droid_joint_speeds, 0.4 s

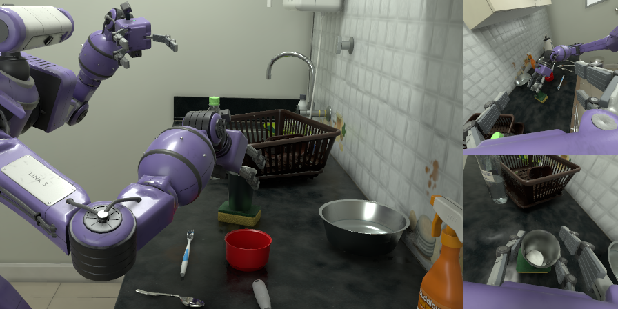R joints 85 56 -38 115 -109 56 8, 633 64 127, 38 72 -58, 88 -47 0, 67. L joints 15 72 73 123 -44 75 -25, 396 279 385, 48 -83 -27, -88 -46 -12, 128. Torso joints 330. Camera 548 -1109 505, 5 96 -28, 100 -4 3

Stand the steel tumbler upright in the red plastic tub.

[0.00, 0.22, 0.18, 0.21, -0.10, 0.16, 0.41, 0.50, 0.00, 0.00, 0.00, 0.00, 0.00, 0.00, 0.00, 0.00, 0.000]
